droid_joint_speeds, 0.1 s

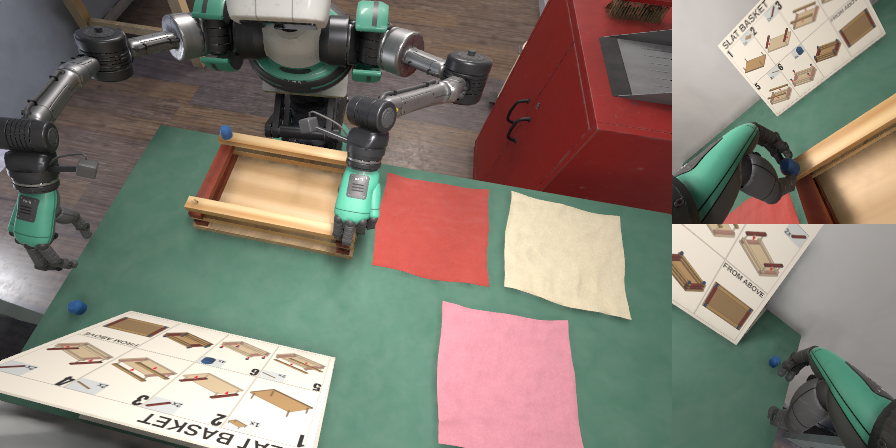R joints 137 37 -98 53 85 -72 25, 783 -319 897, -2 -1 -100, 99 -15 -2, 45, tips 15 17 124, 24 77 126, 6 77 125, -10 40 66, -21 39 59. L joints 136 46 -87 89 80 -78 38, 687 190 907, 1 0 -100, -100 9 -1, 21, tips 15 -29 124, 24 -65 126, 6 -64 125, -10 -41 61, -21 -40 55. Torso joints 42. Base. Camera 1012 198 1511, -48 -4 -88, -10 99 1

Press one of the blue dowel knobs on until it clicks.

[0.00, 0.00, 0.00, 0.00, 0.00, 0.00, 0.00, 0.53, 0.000, 0.000, 0.000, 0.000, 0.000, 0.000, 0.000, 0.000, 0.000, 0.000, 0.000, 0.000, 0.000, 0.000, 0.000, 0.01, 0.02, 0.01, 0.00, 0.01, -0.01, -0.02, 0.94, 0.000, 0.000, 0.000, 0.000, 0.000, 0.000, 0.000, 0.000, 0.000, 0.000, 0.000, 0.000, 0.000, 0.000, 0.000, 0.000, 0.000, 0.000, 0.00]
